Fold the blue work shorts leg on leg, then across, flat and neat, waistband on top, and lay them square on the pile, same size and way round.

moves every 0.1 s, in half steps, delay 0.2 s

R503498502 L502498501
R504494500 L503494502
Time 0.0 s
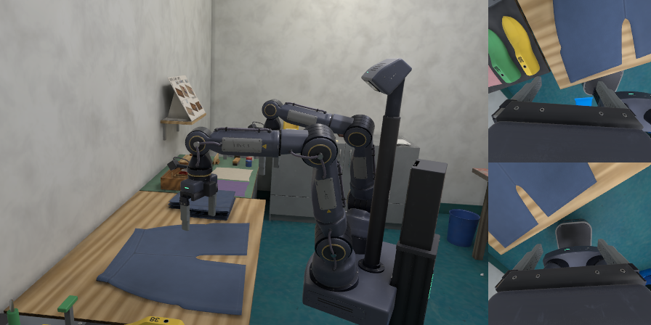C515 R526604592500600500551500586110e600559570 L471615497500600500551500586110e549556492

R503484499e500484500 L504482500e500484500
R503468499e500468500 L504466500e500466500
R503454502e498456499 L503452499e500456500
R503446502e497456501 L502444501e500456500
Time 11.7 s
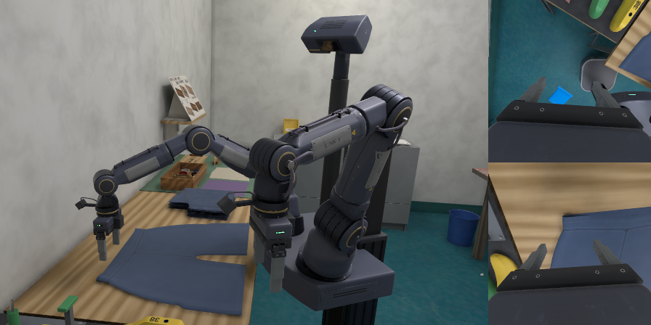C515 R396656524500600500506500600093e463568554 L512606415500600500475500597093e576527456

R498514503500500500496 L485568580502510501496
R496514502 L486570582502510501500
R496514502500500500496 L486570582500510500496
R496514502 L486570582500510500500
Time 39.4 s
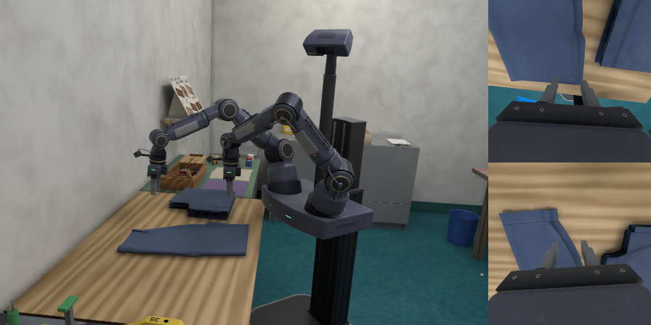C515 R410642626491600501505500600044e482556658 L488642626500600500506500600044e539543581

R505498499500502500507 L502498497500502500507
R515498498500514500500 L495500485500514500500
R527496498498528499514 L485500470500528500514
R534496497498536499500 L480500460500534500500e489518463
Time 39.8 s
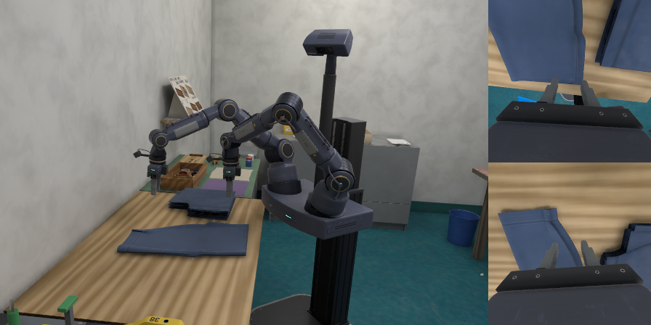C515 R411642626492600501507500600044e482556658 L488642626500600500508500600044e539543581

R539496498498536499507 L477502456500536500520
R542496497498536499500 L475504452500536500500
R544498496498536499507 L471504450499536502507
R546500497498536499500 L473504449499536502500
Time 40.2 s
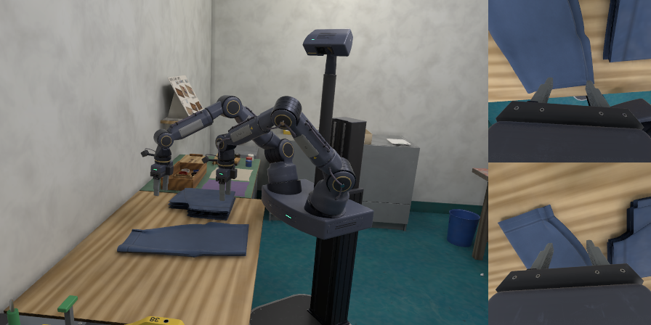C515 R417642626493600502531501595065e485552657 L484642618500600500531500595065e537546575

R546502497498536499500 L471506448500536500500
R549504497498536499500 L470508445500536500500
R547506496498536499500 L470510445502536501500
R549508497498536499500 L472512446500536500500
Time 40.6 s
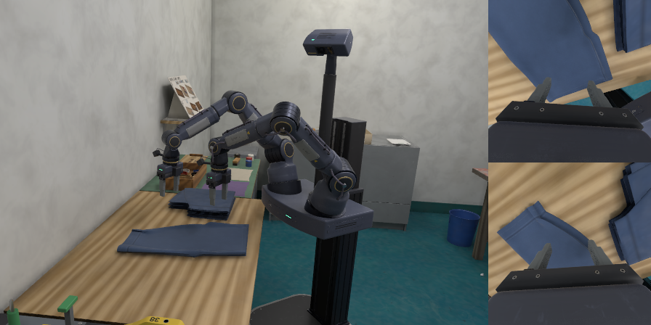C515 R426642625494600502555502584072e491547656 L477644607500600500555500584072e536550568

R549510497498536499500 L472516446500536500500
R548514498498536499500 L471518448499536502500
R546518497499536497500 L473520449499536502500
R544522496498536496500 L473522451499536502500
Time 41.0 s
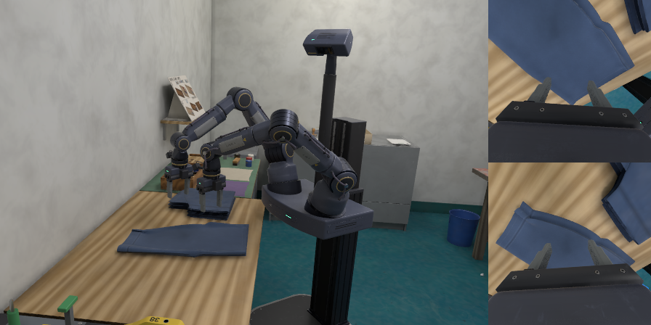C515 R436645624495600502575502567072e497543654 L471647596500600501574499567072e534556562

R542524497497534498500 L476524455500536500500
R540528499498536499500 L476528458500536500500
R539530498498536499500 L478530463499536502500
R536534498498536499500 L481532465499536502500
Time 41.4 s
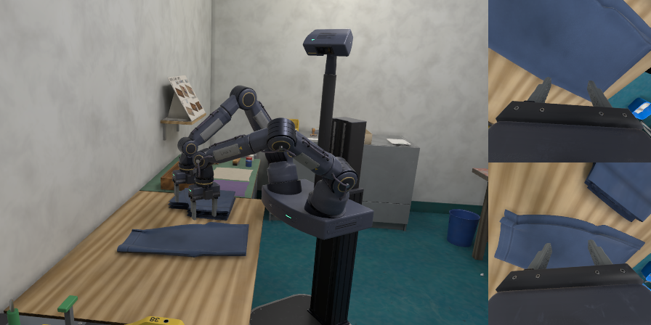C515 R444650624497600501589502546072e500542651 L465652585500600500589499545072e532562557

R533534499498536499500 L482532468499536502500
R529536499498536499500 L486534473500536500500
R527538498498536499500 L487536476500536500500
R524538498498534499500 L489536479500536500500e490540485
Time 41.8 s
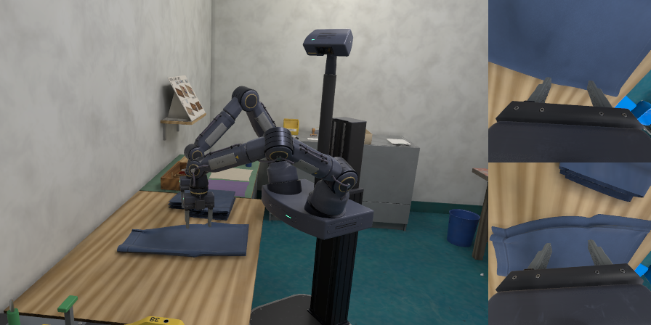C515 R451657623499600501598501520072e502542647 L461659578500600500598500521072e529569554

R522540499498532499500 L491536483499534502500e490540485
R519540500498522499500 L494536487499522502500e492534490
R516542500 L495536490e490528497
R512538500 L496534491
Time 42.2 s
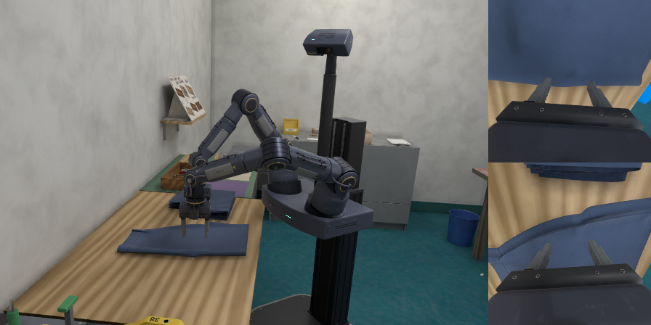C515 R456665623500600500600501496072e502545642 L458667574500600500600500496072e527577551

R512538500 L497534493
R512536500 L499532497
R509534501 L501530498
R507530500 L501528498
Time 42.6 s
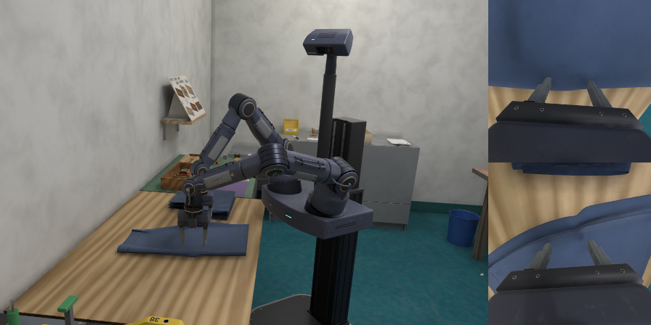C515 R458674623500600500600500495072e500549639 L457674572500600500600500495072e525582550

R507528500 L501524498
R504516500 L502514501
hold
L502498501
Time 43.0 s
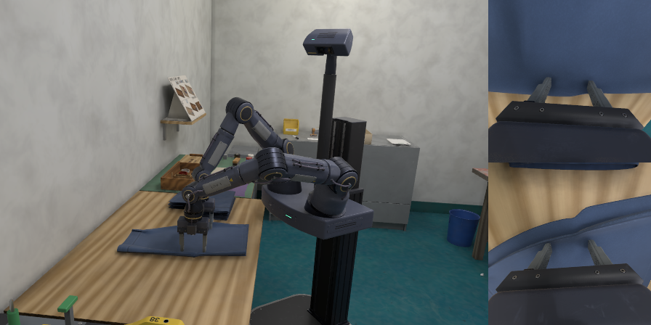C515 R459680623500600500600500495072e497553637 L457680572500600500600500495072e524585551

hold
hold
hold
L501498503
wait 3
R502502501 L502500501
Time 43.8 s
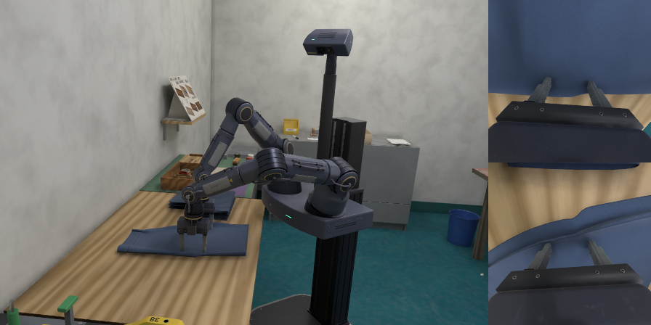C515 R459680623500600500600500495072e497554637 L457680572500600500600500495072e524586551

R500504500 L502502501
R500506500 L502504501
L500504500
R502502501
R502502501 L502502501
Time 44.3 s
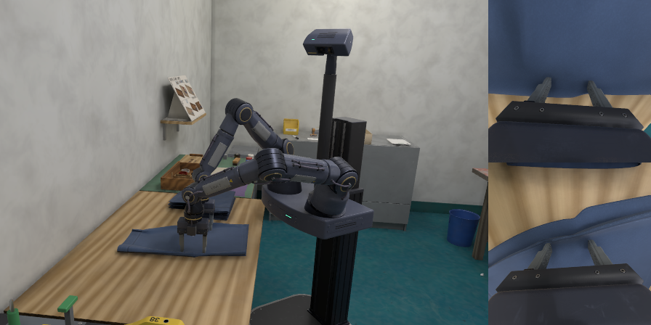C515 R459681623500600500600500495072e496554637 L457681572500600500600500495072e524586551

hold
hold
hold
R502504501500500500492 L502502501500500500492
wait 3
L502502501502500501504
hold
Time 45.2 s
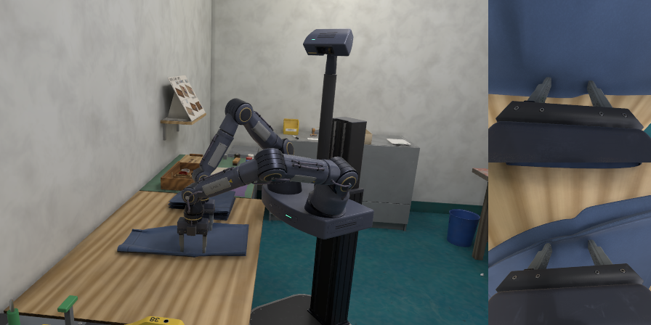C515 R459681623500600500600500495070e496555637 L457681572500600500600500495071e523586551

L501500498500500500500
hold
R502504501500500500494 L502500501500500500493
hold
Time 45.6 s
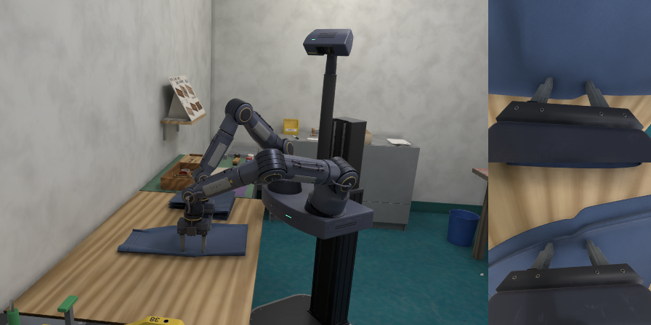C515 R459681623500600500600500495065e496555637 L457681572500600500600500495065e524587551

R502504501500500500494
hold
hold
R503504502
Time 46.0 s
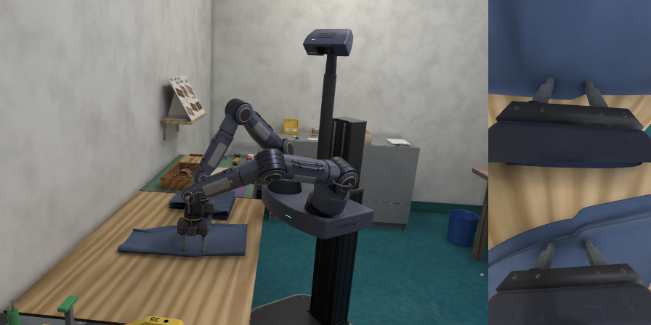C515 R459681623500600500600500495059e496555637 L457681572500600500600500495059e523587551

R503504502500500500493 L502500501500500500494
hold
hold
hold
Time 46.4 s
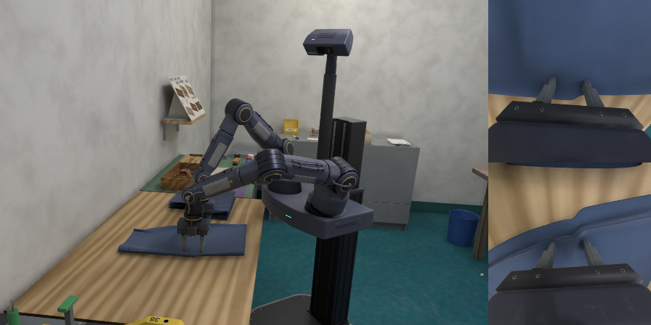C515 R459681623500600500600500495053e496555637 L457681572500600500600500495053e524587551

R503504502500500500493 L500500500499500502493
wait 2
L502500501
R502504501500500500493 L502500501500500500494
hold
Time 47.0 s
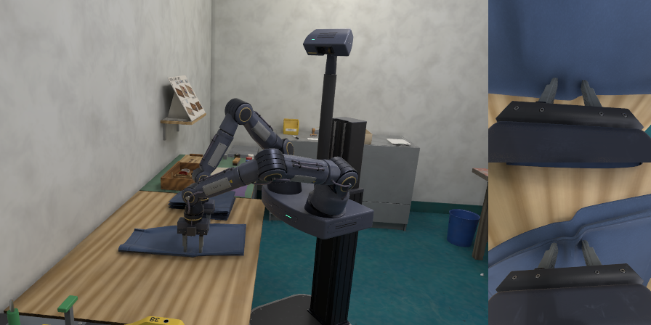C515 R459681623500600500600500495047e496555637 L457681572499600500600501495047e524586551

hold
hold
R503504502500500500493 L502500501500500500493
hold
hold
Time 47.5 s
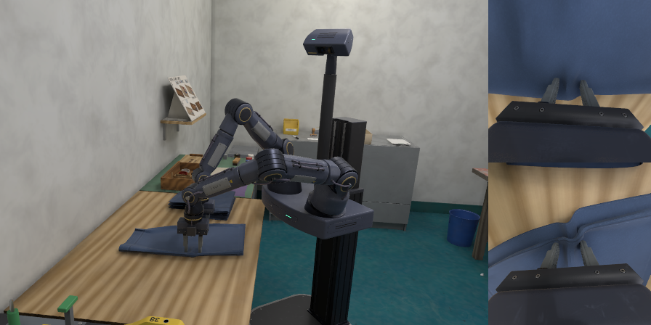C515 R459681623500600500600500495041e496555637 L457681572500600500600500495041e524586551

hold
R503504502502500501493 L502500501500500500494
hold
hold
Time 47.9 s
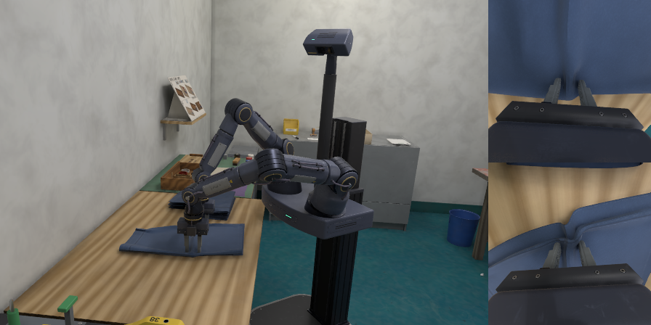C515 R459681623500600499600500495035e496554637 L457681572500600500600500495034e524586551

hold
R502504501500500500493 L500500500500500500494
hold
L502500501
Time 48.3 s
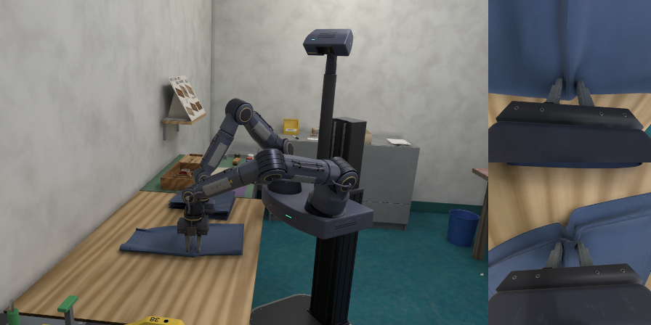C515 R459681623499600500600501495029e496555636 L457681572500600500600500495029e524586551

hold
R502504501500500500493 L502500501500500500493
hold
hold
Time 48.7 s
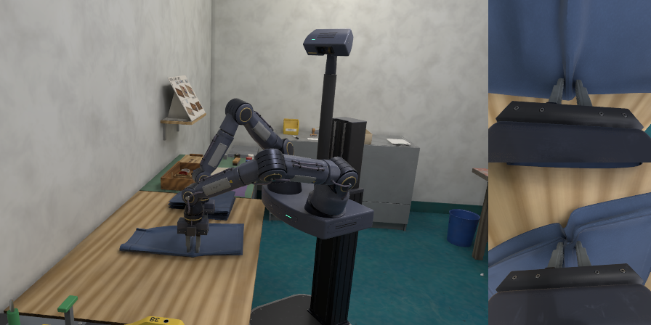C515 R459681623499600500600501495018e496555637 L457681572500600500600500495018e524587551

hold
R502504501500500500492 L502500501500500500494
hold
hold
R503504502
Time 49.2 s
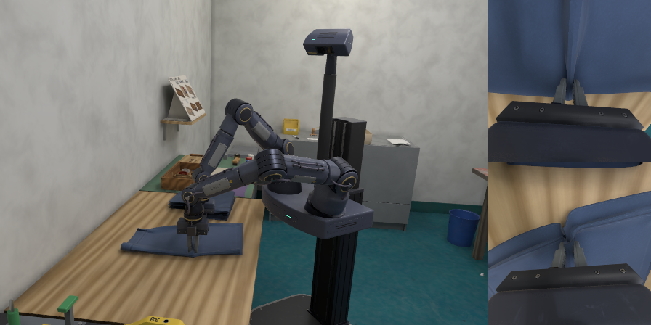C515 R459681622500600500600500495014e496555637 L457681572500600501600500495013e523587551

R503504502500500500493 L500500500499500502494
L502500501499500502494
R503504502500500500494 L502500501500500500494
R503504502500500500494 L503500499500500500494
R503504502501500498495 L503500499500500500494
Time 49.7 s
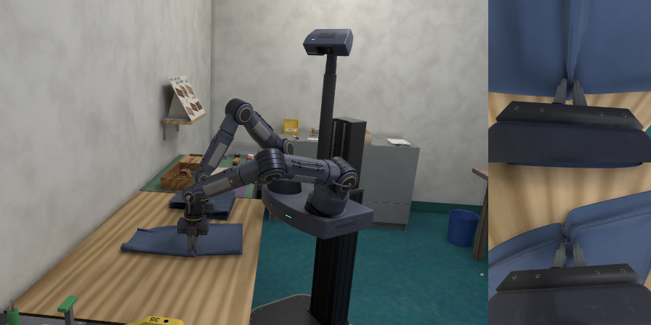C515 R459681622499600500600501495011e496555637 L457681572499600500600501495011e524586551

hold
L500500500
hold
hold
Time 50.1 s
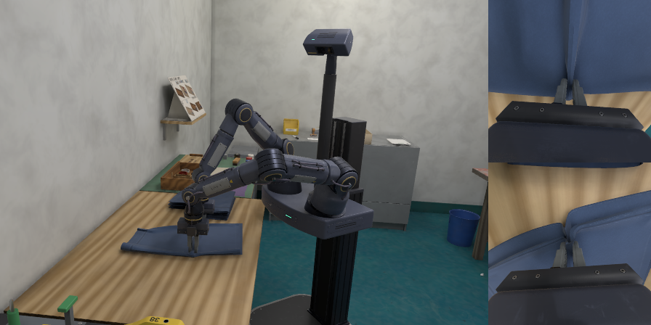C515 R459681622500600500600500495011e496555636 L457681572500600501600501495011e524586551

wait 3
R503496502 L502492501
R503486502 L502482501
R503476502 L502474501
R503470502 L502468501
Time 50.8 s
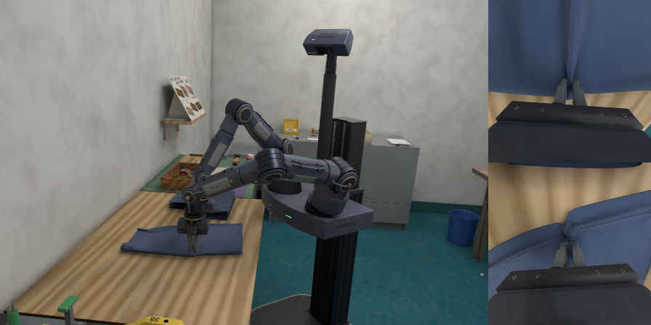C515 R459681622500600500600500495010e496554637 L457680572500600500600500495011e524586551

R502466504 L502466501
R501462503 L502462501
R502458501 L502458501
R502458501 L503458499
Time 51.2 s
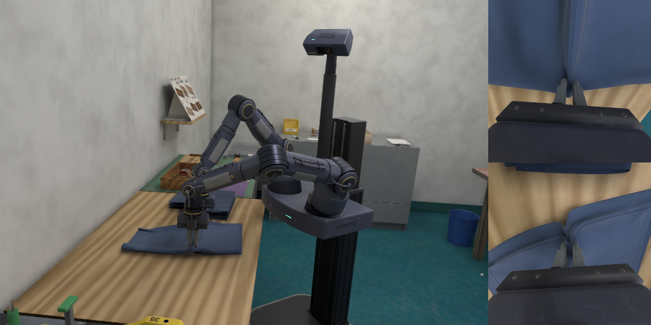C515 R459675623500600500600500495010e499551638 L457674572500600500600500495011e525583551

R502458501 L503458499
R502456501 L502456501
R502456501 L502456501
R502458501 L502458501
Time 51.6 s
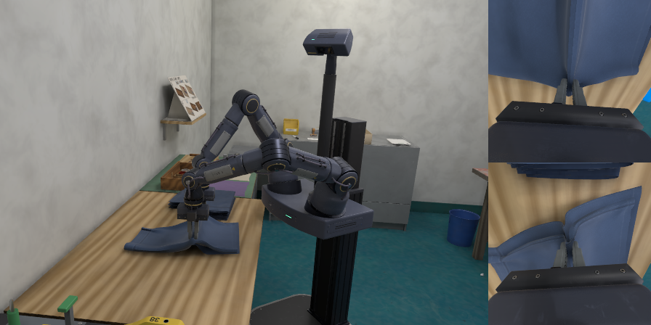C515 R459666623500600500600500495010e503546641 L457665572500600501600500495011e527578551

R502458501 L502458501
R502460501 L502460501
R502464501 L503466499
R502468501 L501468498
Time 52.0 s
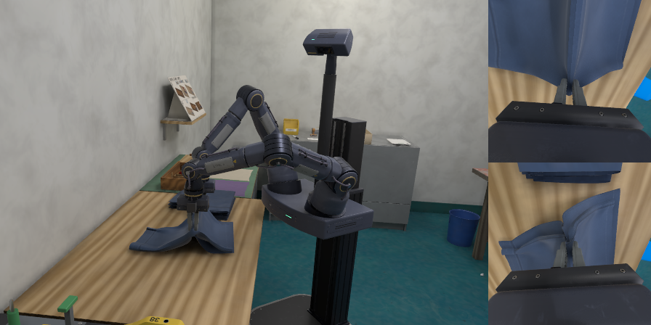C515 R459658623500600500600500495010e507541644 L457657572500600501600500495011e528573551

R502472501 L503472499e503496499
R502476501 L502476501e501500498
R502484501 L503486499
hold
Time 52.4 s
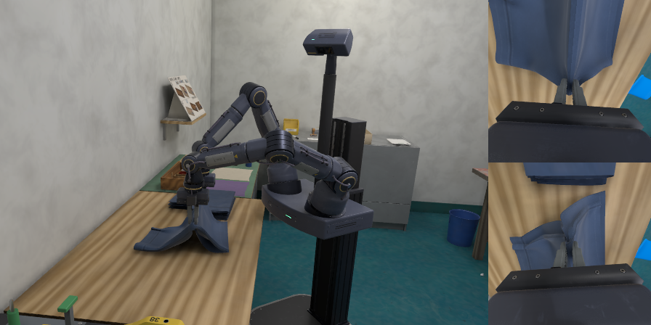C515 R459651623500600500600500495010e510538646 L457651572500600501600500495011e530571551

hold
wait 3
R502500504
L502498501
hold
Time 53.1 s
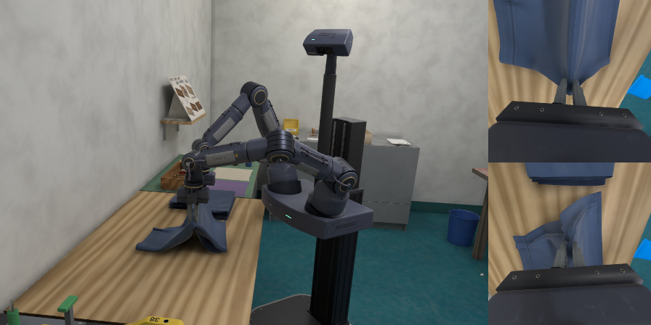C515 R459650623500600500600500495010e511538647 L457650572500600501600500495011e530570551

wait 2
R502484501 L502484501
R502470501 L502470501
R502458501 L502458501
R503458502 L503458499
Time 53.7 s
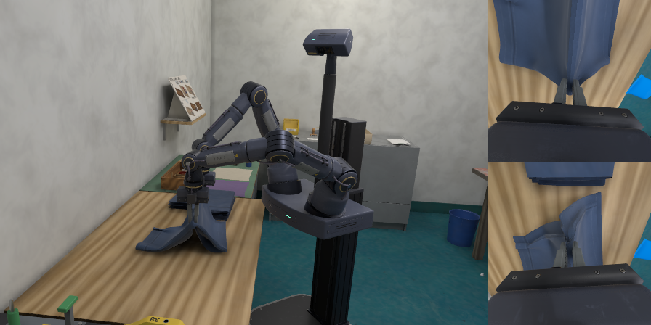C515 R459650623500600500600500495010e511537647 L457649572500600501600500495011e530570551

R502456501 L501456498
R502454501 L502454501
R502452501 L502452501
R502452501 L502452501
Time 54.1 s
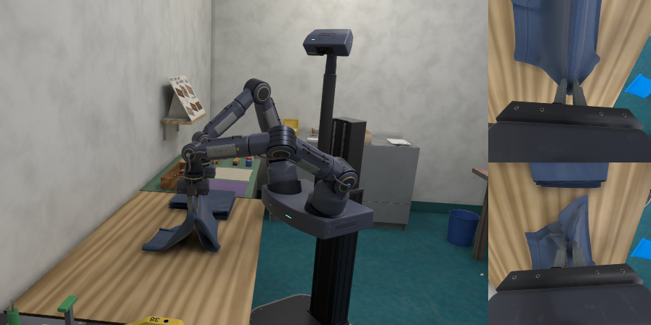C515 R459641623500600500600500495010e515534650 L457641572500600501600500495011e532567552

R502452501 L503452499
R501452503 L503452499
R495452501501496503500 L503450499499496502500
R487452499500490504500 L503452499498490503500
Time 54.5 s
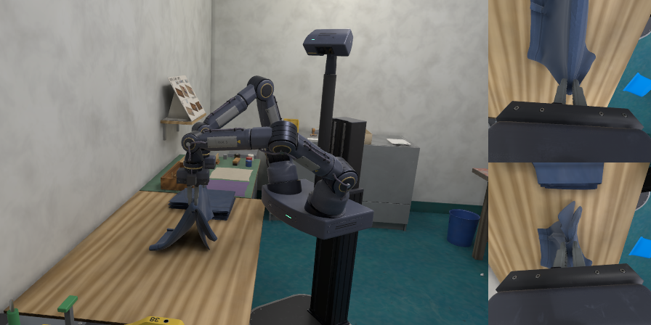C515 R459632623500600500600500495010e518531654 L457631572500600501600500495011e533563554

R473454498500484507500 L504454498499482506500
R463454496499478509500 L505456496499478509500
R459458494498474511500 L505460496500474512500
R457462493499472513500 L504462498500472512500
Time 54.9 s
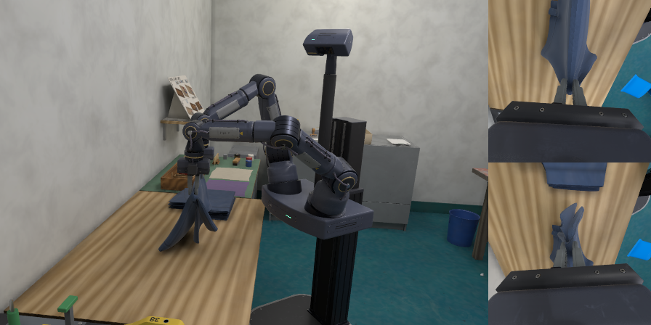C515 R456622622497600500600503502009e520530657 L457621572497600500600503502011e535559555

R456468492499472513500 L505466499498472511500
R455472489497472512500 L504470500497472512500
R455480489496472511500 L503480502496472511500e516484500
R454486487496470511500 L503486502496472511500
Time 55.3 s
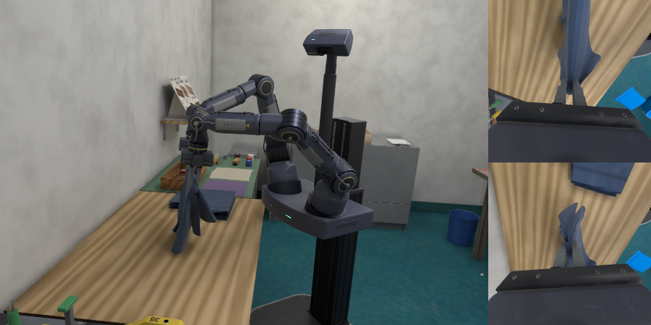C515 R447614621489599498597511521009e518530659 L457614571489599498597511521011e540553555

R455494485496472511500 L503494502496472511500
R455496485496472511500 L502496504496470511500
R457496486495472513500 L503498507494470510500
R456496483493470512500 L502498508494472510500
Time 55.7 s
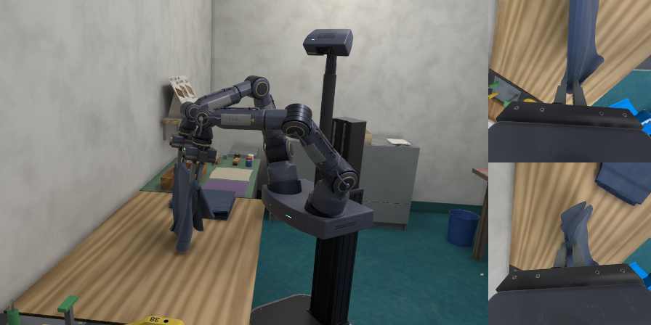C515 R437612618483598492590519540009e513531659 L458611571482598492590520540011e544549556

R457498482493470512500 L501498510491472511500
R458498480494470510500 L499498509492470509500
R460498478492472509500 L498498511492472509500
R461498479490472508500 L498498511492472509500
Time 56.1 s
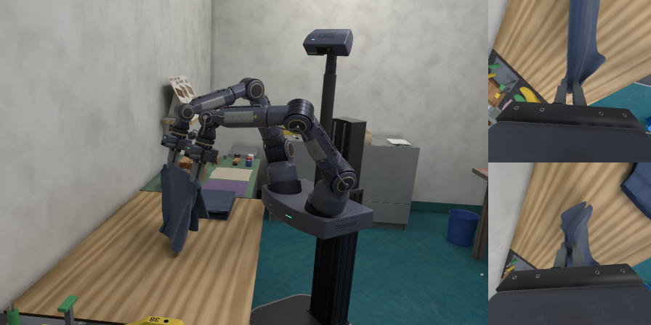C515 R428612614477596484577528557009e508534660 L458611573477596484578528556010e546546559

R464498478489472510500 L499498513490472508500
R466496479490474508500 L497496512491474507500
R467496478490474508500 L496498514491474507500
R468498476491474507500 L495498513491474507500
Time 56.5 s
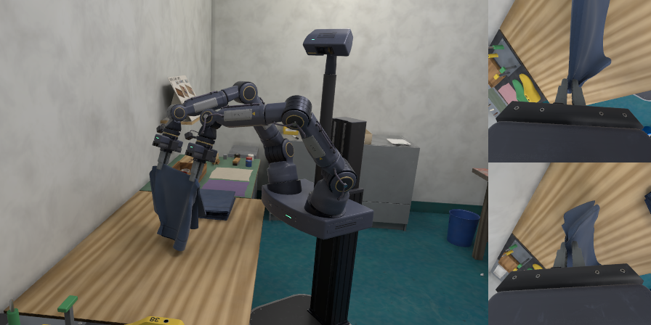C515 R419612609476593473562536569009e501538661 L457611575475593473562536569008e544544565

R469498477491476507500 L496498514491474507500
R471496478491476507500 L496498514490476505500
R476496478491476507500 L495498513491478504500
R476498478490478505500 L495498513491478504500
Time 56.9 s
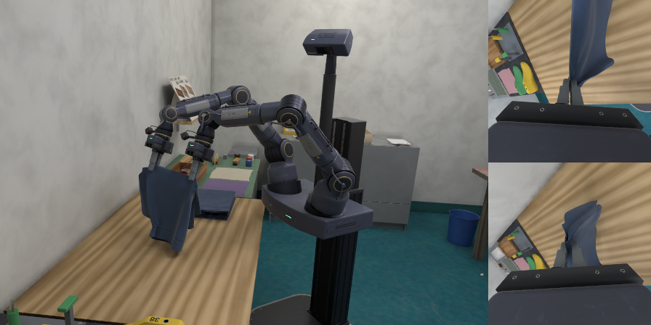C515 R412612604478590463547543577009e493543662 L455611578477590463547543577003e541544571

R478498478491480504500 L493498512492478505500
R480498479491480504500 L495498513491480504500
R482496480493480503500 L494498510492482502500
R484498481493482503500 L493498512492482502500
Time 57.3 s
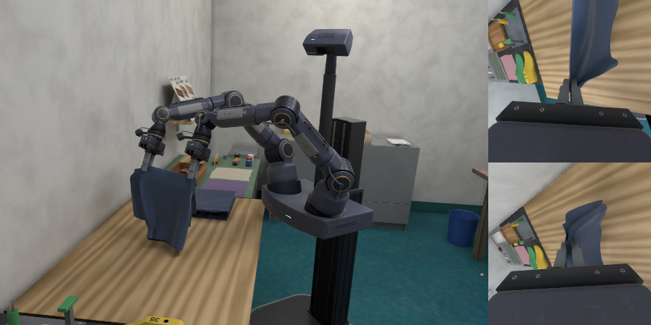C515 R406612600482587454532550581009e487549662 L453611581481587454532550581003e536546578

R485498482493484503500 L494498510493482503500
R489498484492486502500 L496498511495484501500
R490496485493486500500 L497496510495486501500
R492498486495488501500 L495498509495488501500
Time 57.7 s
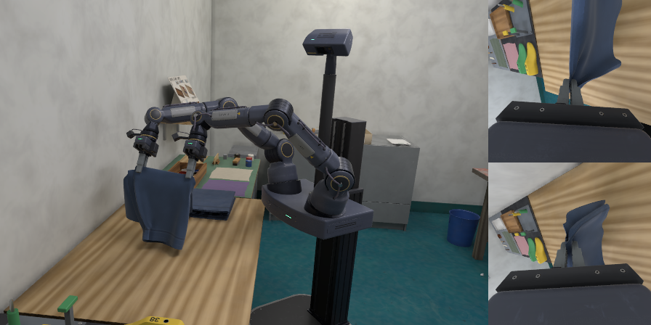C515 R402612596487584448521554582009e481556661 L451611583486584447521554581003e531550585

R496498491496492502500
R500496496
L505496499
hold
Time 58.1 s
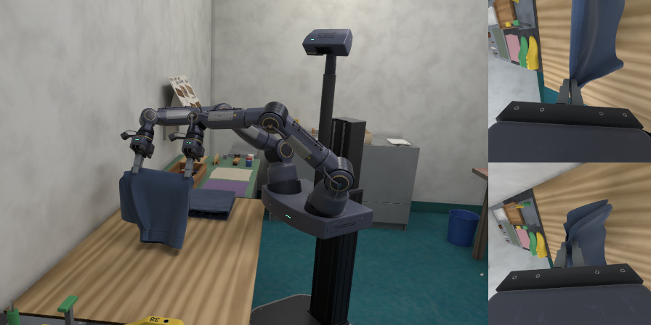C515 R400612593491582443514557581009e477562660 L450611585491582444514557581003e528553589

hold
hold
L504498498
R505496499
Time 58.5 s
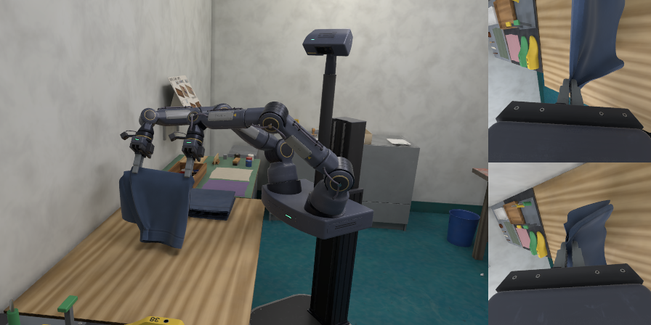C515 R400612593491582443513558581009e477562660 L450611585490582444514557581003e528553589

L504498498
hold
hold
hold
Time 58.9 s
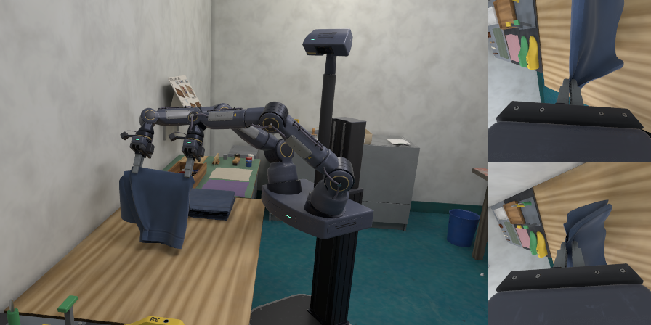C515 R400612593491582443513558581009e477562660 L450611584490582444514557581003e528553589

hold
hold
hold
hold
hold
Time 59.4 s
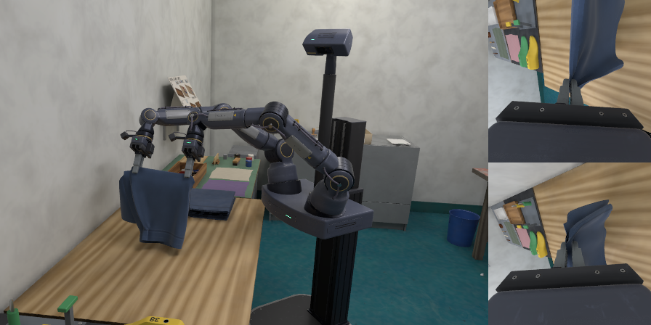C515 R400612593491582443513558581009e477562660 L450611584490582444514557581003e528553589

B496500501
B484500506
B468499512
B457498517
B454498518
B464499514
